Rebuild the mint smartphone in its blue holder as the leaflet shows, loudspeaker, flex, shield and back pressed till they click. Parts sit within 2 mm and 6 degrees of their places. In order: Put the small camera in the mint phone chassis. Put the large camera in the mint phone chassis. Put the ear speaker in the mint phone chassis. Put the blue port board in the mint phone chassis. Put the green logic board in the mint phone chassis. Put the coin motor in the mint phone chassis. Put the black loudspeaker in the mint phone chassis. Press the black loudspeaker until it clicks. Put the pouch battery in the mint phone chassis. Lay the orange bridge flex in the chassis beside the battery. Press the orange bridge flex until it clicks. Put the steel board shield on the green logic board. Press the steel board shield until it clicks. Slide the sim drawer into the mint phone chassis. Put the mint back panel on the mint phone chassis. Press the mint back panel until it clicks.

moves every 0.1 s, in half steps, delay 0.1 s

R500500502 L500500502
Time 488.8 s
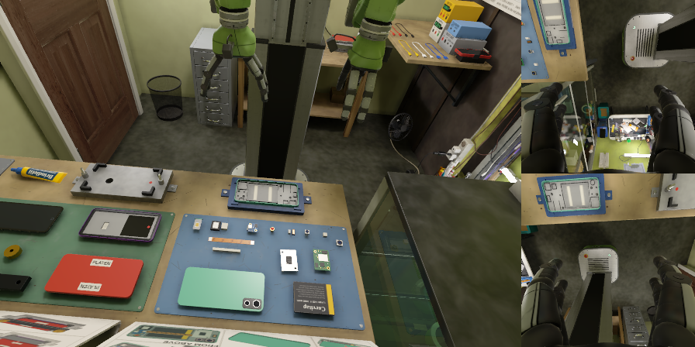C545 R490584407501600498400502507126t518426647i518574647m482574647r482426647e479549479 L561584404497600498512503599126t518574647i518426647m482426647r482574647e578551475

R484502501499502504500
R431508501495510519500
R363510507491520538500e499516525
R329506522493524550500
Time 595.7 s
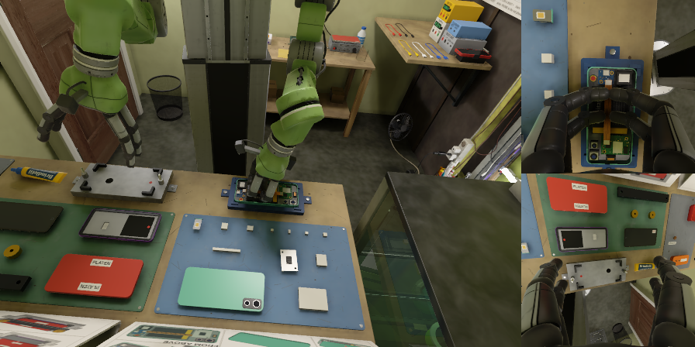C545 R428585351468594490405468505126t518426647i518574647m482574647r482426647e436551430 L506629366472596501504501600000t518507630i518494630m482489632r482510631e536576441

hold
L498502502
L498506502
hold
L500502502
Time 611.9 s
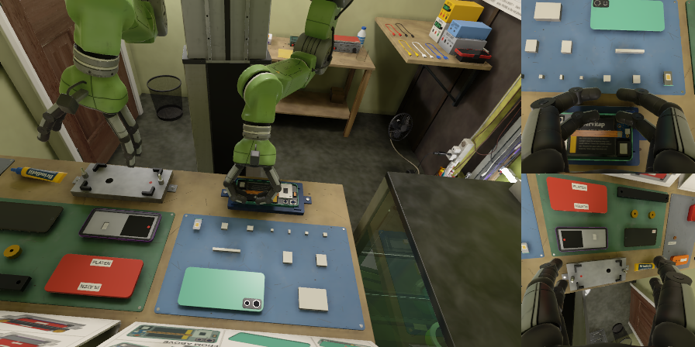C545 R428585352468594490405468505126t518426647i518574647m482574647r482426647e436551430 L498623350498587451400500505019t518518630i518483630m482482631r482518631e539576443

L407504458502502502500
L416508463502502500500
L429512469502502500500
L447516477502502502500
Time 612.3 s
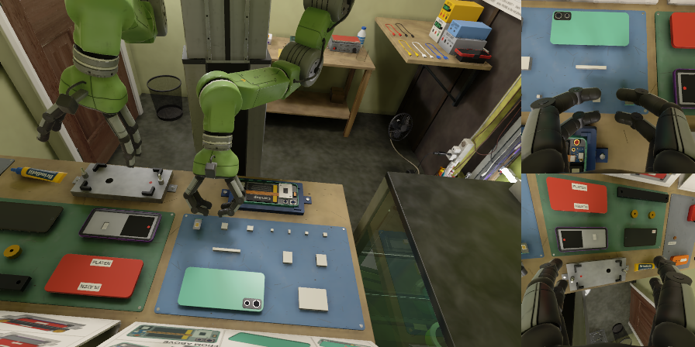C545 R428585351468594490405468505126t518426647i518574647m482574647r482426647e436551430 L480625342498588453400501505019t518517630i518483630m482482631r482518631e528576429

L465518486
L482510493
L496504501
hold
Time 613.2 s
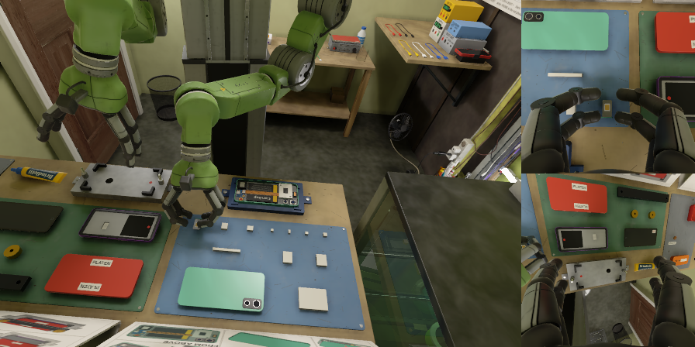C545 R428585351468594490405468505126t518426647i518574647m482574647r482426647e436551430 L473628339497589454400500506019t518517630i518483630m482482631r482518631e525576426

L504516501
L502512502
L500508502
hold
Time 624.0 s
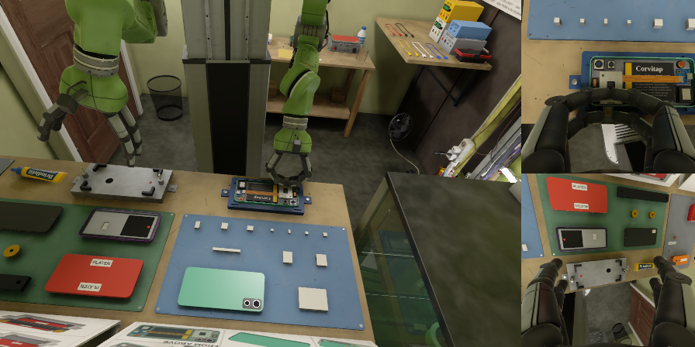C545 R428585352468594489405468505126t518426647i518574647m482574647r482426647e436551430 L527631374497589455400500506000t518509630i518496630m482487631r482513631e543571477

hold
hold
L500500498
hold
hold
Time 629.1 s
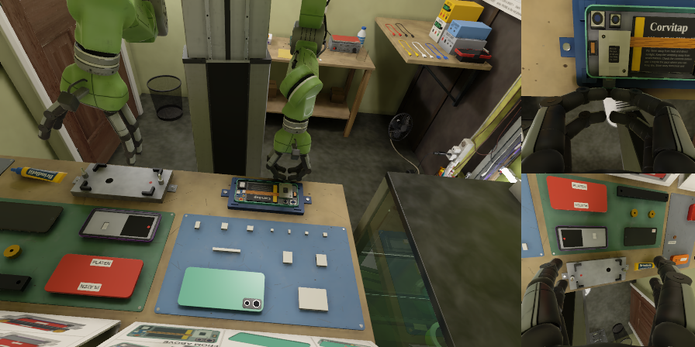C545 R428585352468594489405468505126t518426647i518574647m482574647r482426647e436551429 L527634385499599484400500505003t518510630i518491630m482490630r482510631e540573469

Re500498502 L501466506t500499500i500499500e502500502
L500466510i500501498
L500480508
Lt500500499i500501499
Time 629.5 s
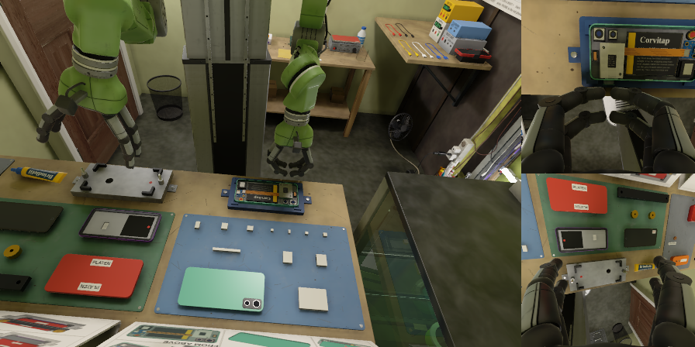C545 R428585351468594490405468505126t518426647i518574647m482574647r482426647e436551430 L527627383499599484400500505005t519510632i518489632m482490630r482510631e541572469

hold
L500500498
hold
hold
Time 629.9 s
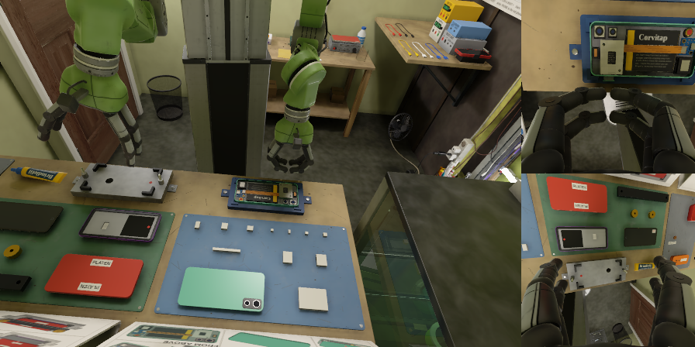C545 R428585352468594489405468505126t518426647i518574647m482574647r482426647e436551430 L527627384499599484400500505004t519510631i518490631m482490630r482510631e541572469

L500510512
L502520522
L501526526
L502526524
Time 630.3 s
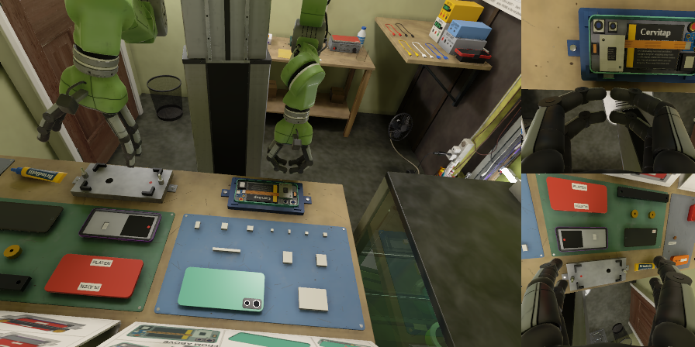C545 R428585352468594490405468505126t518426647i518574647m482574647r482426647e436551430 L527629386499599484400500505004t519510631i518490631m482490630r482510631e541572472

L501524514
L501520506
hold
L500504500502498500500
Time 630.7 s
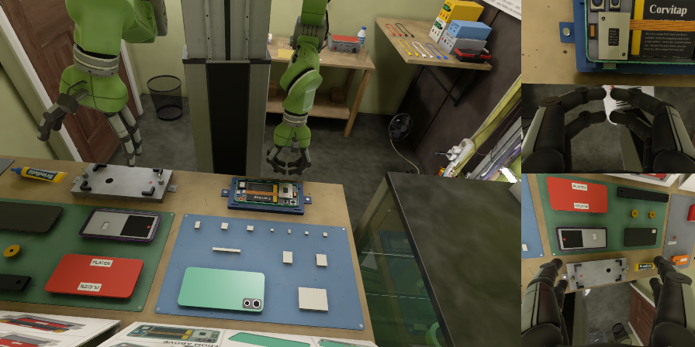C545 R428585352468594489405468505126t518426647i518574647m482574647r482426647e436551430 L528634389499599484400500505004t519510631i518490631m482490630r482510631e542571475

hold
L500500500500500500500
hold
hold
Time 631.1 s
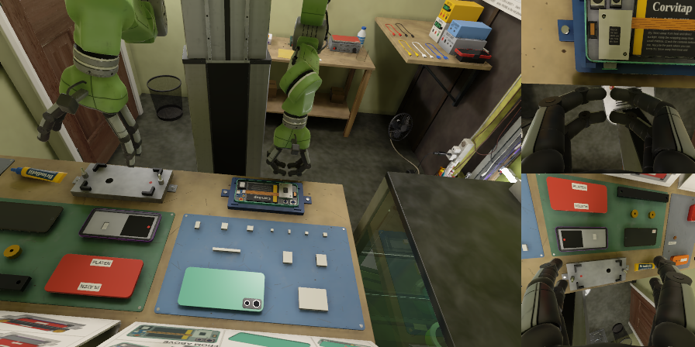C545 R428585352468594490405468505126t518426647i518574647m482574647r482426647e436551430 L528634389499599485400500505004t519510631i518490631m482490630r482510631e542571474

L498498488
L498496476
L499496472
L500500476
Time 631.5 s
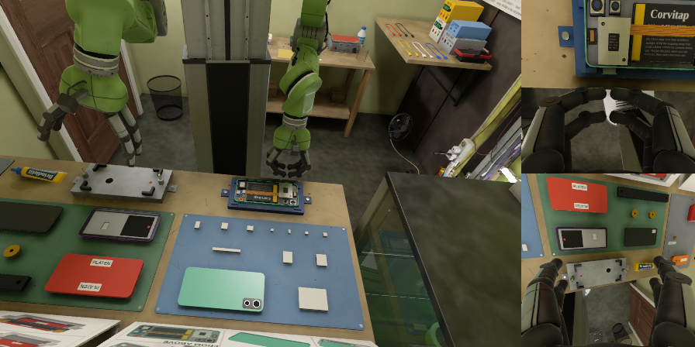C545 R428585352468594489405468505126t518426647i518574647m482574647r482426647e436551430 L527634386499599484400500505004t519510631i518490631m482490630r482510631e541573471

L500500478
L498500478
L499500486
hold
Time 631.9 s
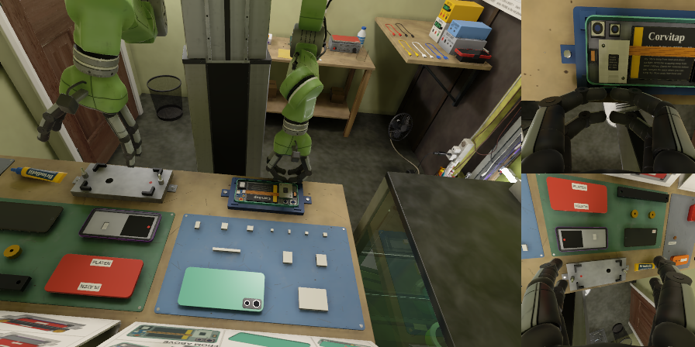C545 R428585352468594489405468505126t518426647i518574647m482574647r482426647e436551430 L527634381499599484400500505003t519510631i518491630m482490630r482510631e540574467

hold
hold
L499502496500502502500
L499504494
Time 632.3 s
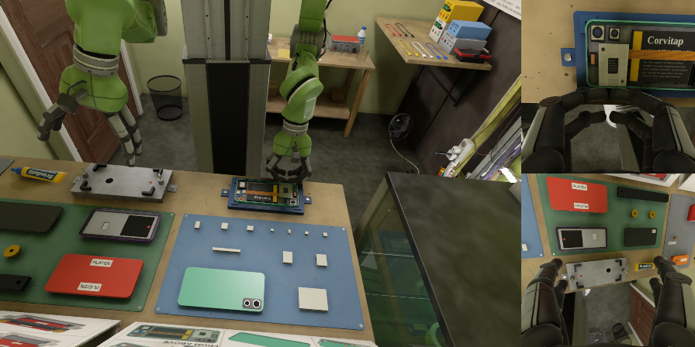C545 R428585352468594489405468505126t518426647i518574647m482574647r482426647e436551430 L527634381499599484400500505003t519510630i518491630m482490630r482510631e540574467

L499504494i500498502
hold
L500502502t500501501
L500496508i500498503
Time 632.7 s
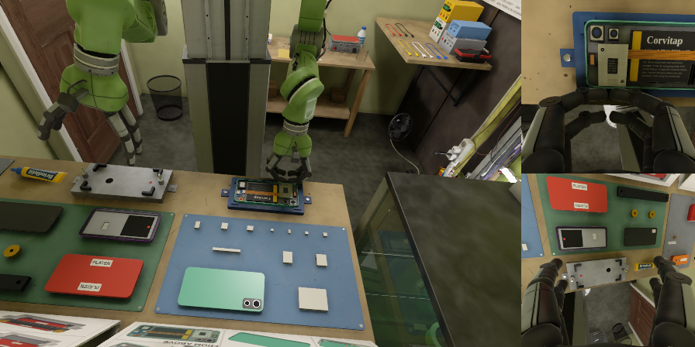C545 R428585352468594489405468505126t518426647i518574647m482574647r482426647e436551430 L527634381498599484400499506003t519510630i518491630m482490630r482510631e540574467

L500486512
L500472510
L500466510i500500499
L501468508
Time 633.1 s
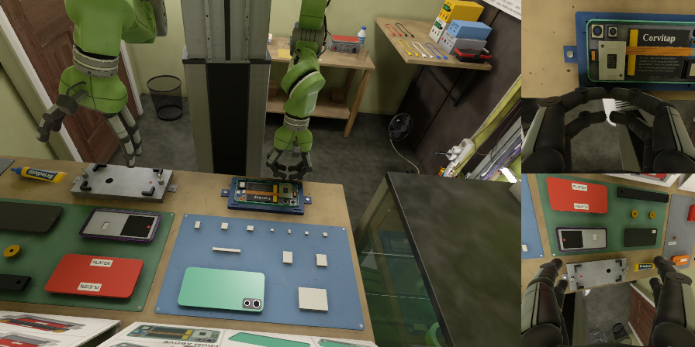C545 R428585351468594490405468505126t518426647i518574647m482574647r482426647e436551430 L527629383498599484400499506005t519510631i518489632m482490630r482510631e540573469

L501478504i500501499
hold
hold
hold
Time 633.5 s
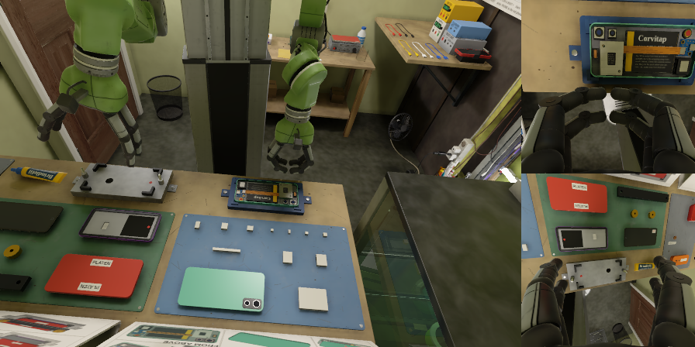C545 R428585352468594489405468505126t518426647i518574647m482574647r482426647e436551430 L527627384498599484400499506005t519510631i518490631m482490630r482510631e540572469

Lt500502502i500498502m500497503r500503503
Lt500513510i500484512m500484512r500516512
Lt500535517i500461518m500461518r500539518
Lt500552513i500449513m500449513r500551513
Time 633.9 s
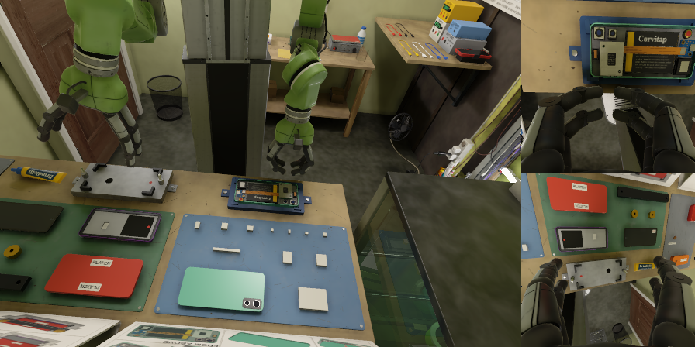C545 R428585352468594489405468505126t518426647i518574647m482574647r482426647e436551430 L527627384498599485400499506038t519526643i518473644m482473644r482527644e540572469

Lt500545504i500454503m500454503r500546503
Lt500526498
Lt500511498m500487497
Lt500505499i500496499r500505499
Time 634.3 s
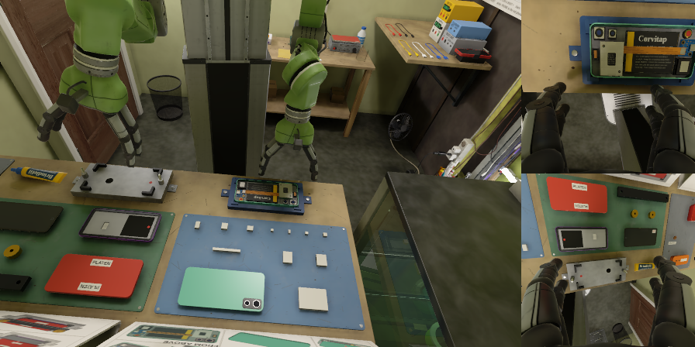C545 R428585352468594490405468505126t518426647i518574647m482574647r482426647e436551430 L527627384498599485400499506126t519572647i518428647m482428647r482572647e540572469

Lt500499500i500498499
Li500500499m500502500r500499500
L497490493500508498500t500487500i500507500m500508500r500492500
L493478483501516494500i500512500m500512500r500488500
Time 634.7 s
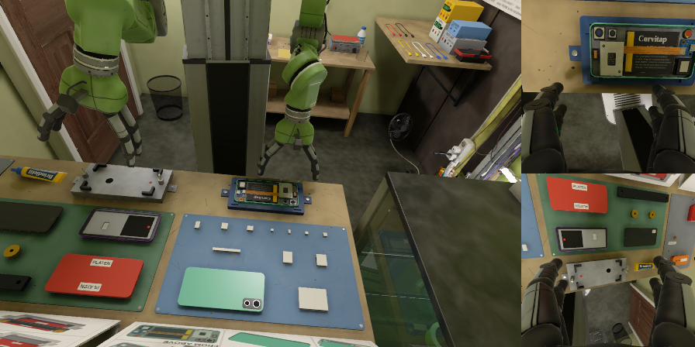C545 R428585352468594489405468505126t518426647i518574647m482574647r482426647e436551430 L527626383498599485400500508123t519568647i518429647m482430647r482571647e540572468

L487476466502526491500t500491500i500512500m500511500r500490500
L483484454504532489500t500495500i500511500m500511500r500490500
L479488443504536489500t500496500i500511500m500511500r500490500
L476488437504536489500t500496500i500509500m500509500r500490500
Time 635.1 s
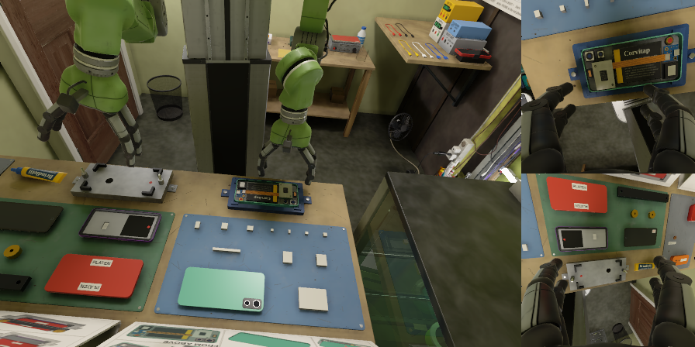C545 R428585352468594489405468505126t518426647i518574647m482574647r482426647e436551430 L525622376502599486404506526099t519558647i518443647m482443647r482558647e540574460

L474490436504536489500t500495500i500504500m500504500r500497500
L473492434506536491500t500494500i500503500m500503500r500497500
Re500498500 L473492432506536491500t500502500i500504500m500504500r500497500e476510415
L473492430504536491500t500503500i500500499m500501500r500501500
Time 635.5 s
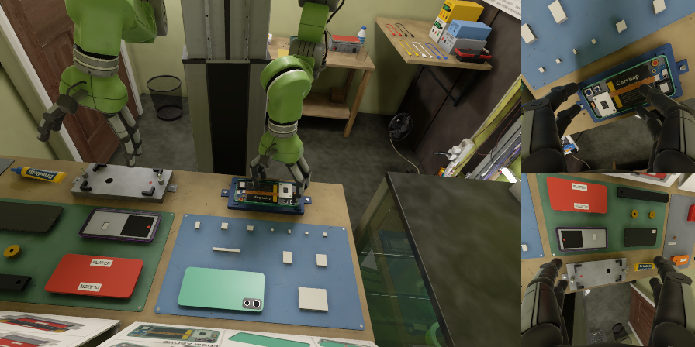C545 R428585352468594489405468505126t518426647i518574647m482574647r482426647e436551430 L518621360507599490417511554086t519552647i518451647m482450647r482551647e535577438

L470494428504536491500t500497500i500500499r500498500
L470496428506536491500i500504500m500505500r500496500
L470496428506536491500t500498499i500500501m500500499r500501499
L470498428506538491500t500499500m500499500r500500499
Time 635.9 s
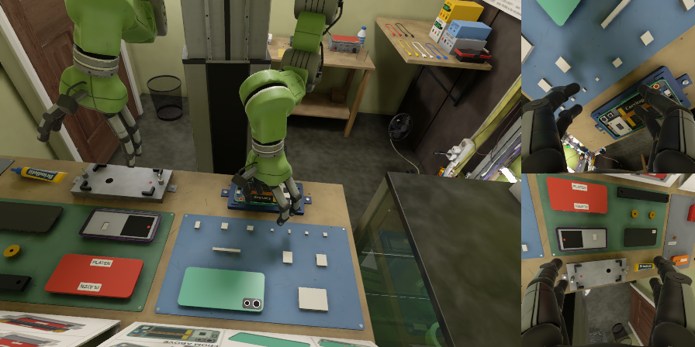C545 R428585351468594490405468505126t518426647i518574647m482574647r482426647e436551430 L512620344512599492435514575082t519550647i518453647m482453647r482549647e529576420

L470498428506536491500t500499500i500498500
L468498429507536493500t500499500
L469500431507536493500
L471502430507536493500
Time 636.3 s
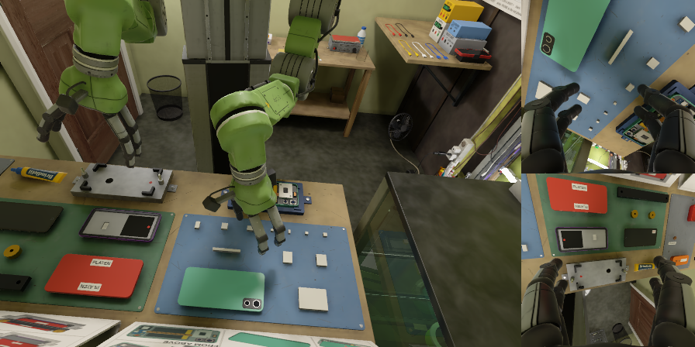C545 R428585351468594489405468505126t518426647i518574647m482574647r482426647e436551430 L506620329516599495458512590083t519549647i518451647m482451647r482550646e522571403

L471504432509536492500
L471506434509536492500
L472508436509536494500
L474510440509536494500
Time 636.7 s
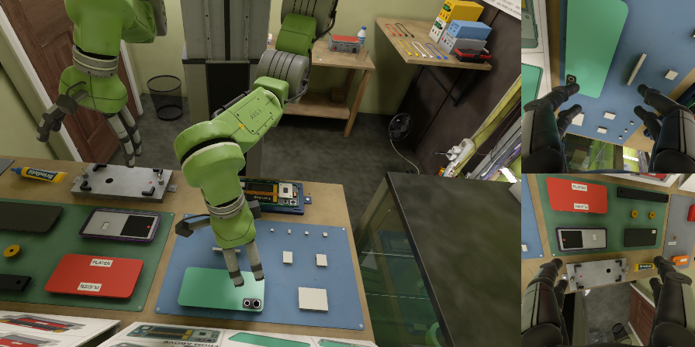C545 R428585351468594489405468505126t518426647i518574647m482574647r482426647e436551430 L500622316521598498480507598083t519550647i518451647m482451647r482550646e517565391

L478514449507534495500
L482520461507530497500
L490514479504518499500
L499504494500508500500
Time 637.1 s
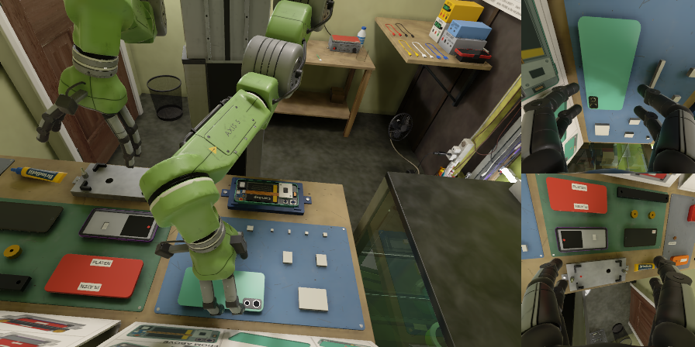C545 R428585351468594490405468505126t518426647i518574647m482574647r482426647e436551430 L495625305525597500504499600083t519550647i518451647m482451647r482550646e510553376

L502502502
hold
hold
L503506504498498500500
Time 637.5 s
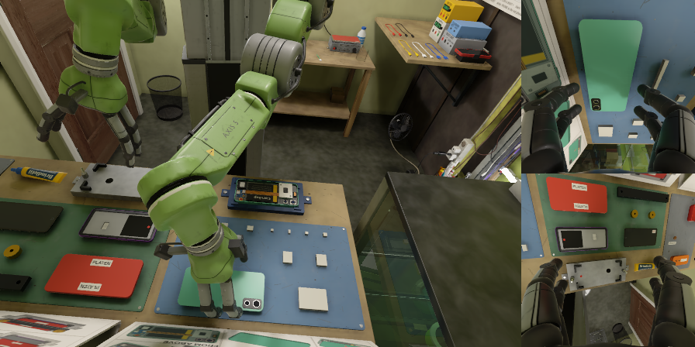C545 R428585351468594490405468505126t518426647i518574647m482574647r482426647e436551430 L496625305524597499505500600083t519550647i518451647m482451647r482550646e510553376

L503516504
L503518504
L502514502498500500500
L503508504
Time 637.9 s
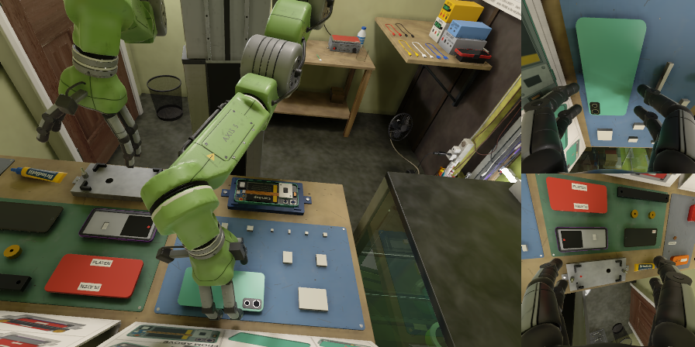C545 R428585351468594490405468505126t518426647i518574647m482574647r482426647e436551430 L496628305525597499504500600083t519550647i518451647m482451647r482550646e510554376

hold
hold
hold
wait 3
L503496504
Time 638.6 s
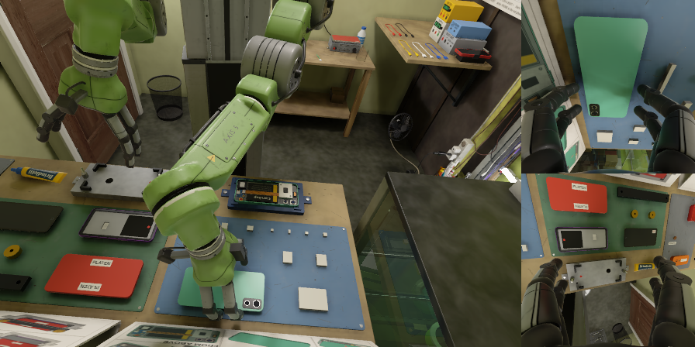C545 R428585351468594490405468505126t518426647i518574647m482574647r482426647e436551430 L496629306525597498505501600083t519550647i518451647m482451647r482550646e510554377

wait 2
L500498502
Lt500498500i500501500m500501500r500497501
Lt500493500i500507500m500507500r500492501
Lt500488500i500512500m500512500r500487500
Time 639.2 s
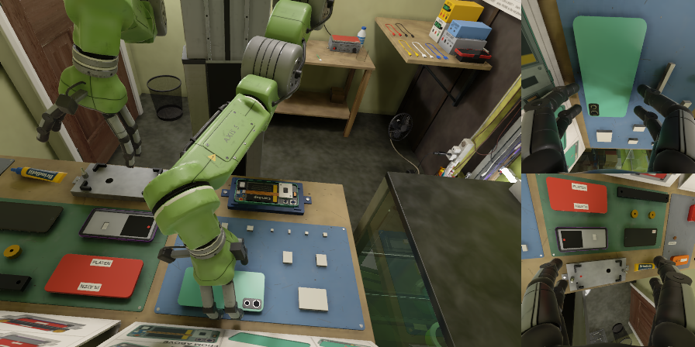C545 R428585351468594490405468505126t518426647i518574647m482574647r482426647e436551430 L496629306525597498505501600081t519548647i518451647m482451647r482548647e510554377

Li500512500m500512500r500489500
Lt500493500i500510500m500510500r500495500
Lt500496500i500505500m500505500r500495500
Lt500495500i500499500m500504500
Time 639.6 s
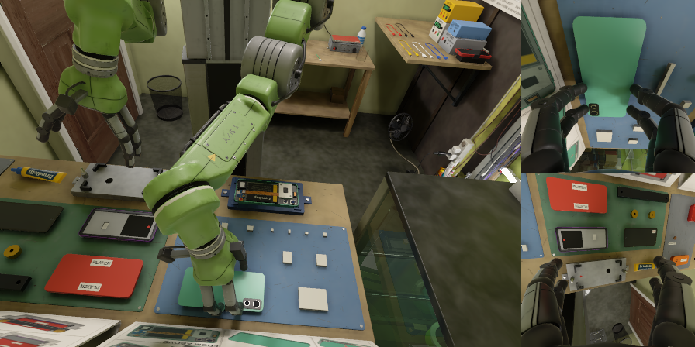C545 R428585351468594490405468505126t518426647i518574647m482574647r482426647e436551430 L496629306525597498505501600058t519537647i518463647m482464647r482537647e510554377

Lt500497499i500505499m500504499r500495499
Lt500493498i500511498m500510498r500490498
L503492504i500512498
L503482504t500493499
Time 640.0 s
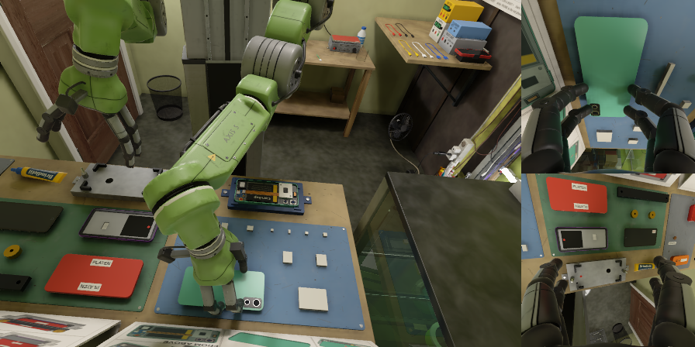C545 R428585351468594490405468505126t518426647i518574647m482574647r482426647e436551430 L496629306525597498505501600056t519535646i518464647m482470646r482531646e510554377

L504476511
L508480521t500494499i500510498m500499500r500500501
L508488519t500495500i500508499m500497501r500503501
Lt500496500i500507499m500496501r500504501
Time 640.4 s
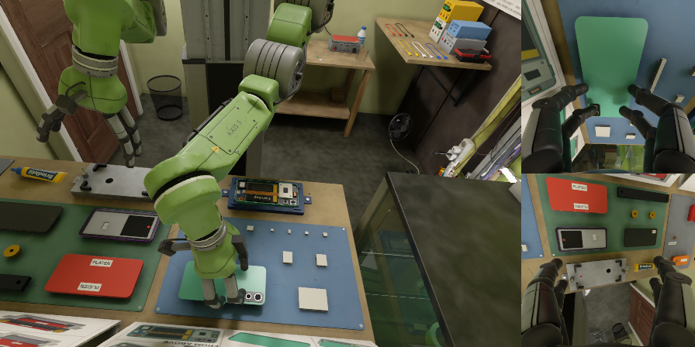C545 R428585351468594490405468505126t518426647i518574647m482574647r482426647e436551430 L497625308524597498505501600055t519535646i518464647m482475645r482525645e511557380

Lt500497500i500506500m500496501r500504501
Li500505499r500504500
L500498502i500506499m500499500r500501500
Lt500495499i500508499m500502500r500498500
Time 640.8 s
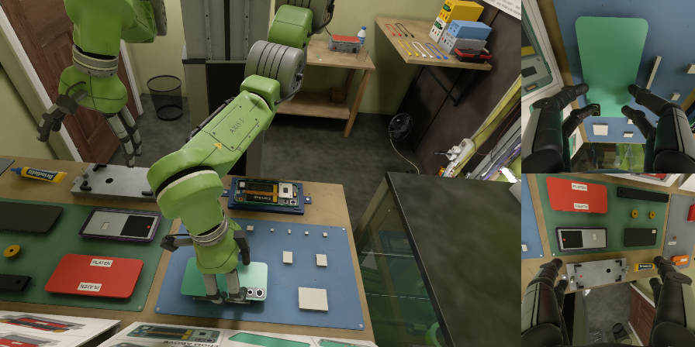C545 R428585351468594490405468505126t518426647i518574647m482574647r482426647e436551430 L497625309524597498505501600055t519535647i518464647m482471646r482530646e511558381

L504494511t500493499i500510499m500505499r500495499
L512488530i500511498r500495499
L521482555t500494499i500509499m500502500r500498500
L529482576t500495499i500508499m500498500r500502500e527552568
